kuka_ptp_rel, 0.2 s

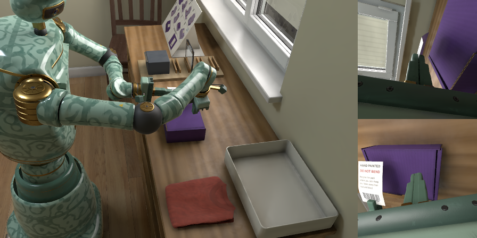R joints 98 22 -85 68 124 -95 67, 623 -84 133, 1 28 -96, 11 -95 -28, 0. L joints 59 25 -84 119 0 -105 26, 546 50 135, 99 -5 -13, -13 1 -99, 0. Torso joints 233. Base. Camera 306 -1047 931, 19 74 -64, 97 -22 4

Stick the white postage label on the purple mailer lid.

R: PTP_REL {A1 0.10, A2 -0.06, A3 0.01, A4 -0.10, A5 0.09, A6 -0.10, A7 0.01}
L: PTP_REL {A1 -0.78, A2 -8.41, A3 -0.64, A4 -6.25, A5 -0.62, A6 -2.44, A7 0.14}
